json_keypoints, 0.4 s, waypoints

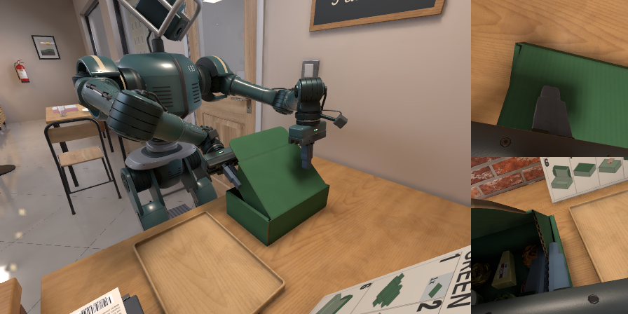R 429 -33 924, 90 -14 -42, -17 -98 -4, 2. L 537 141 956, 8 0 -100, -14 -99 -1, 0. Base. Camera 797 -419 1235, -64 65 -40, 72 69 -2
{"right": {"points": [321.5, -15.6, 975.1, 430.9, -21.7, 924.9, 427.0, -43.4, 923.9]}, "left": {"points": [528.2, 140.8, 1075.6, 536.0, 131.4, 955.8, 538.8, 151.2, 956.1]}, "base": [0.0, 0.0, 0.000]}

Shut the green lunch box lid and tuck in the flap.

{"right": {"points": [322.2, -15.8, 975.7, 432.8, -12.8, 925.2, 425.8, -52.3, 923.5]}, "left": {"points": [525.3, 141.4, 1065.6, 533.2, 131.4, 945.9, 535.9, 151.3, 946.1]}, "base": [-0.2, 0.0, 0.000]}
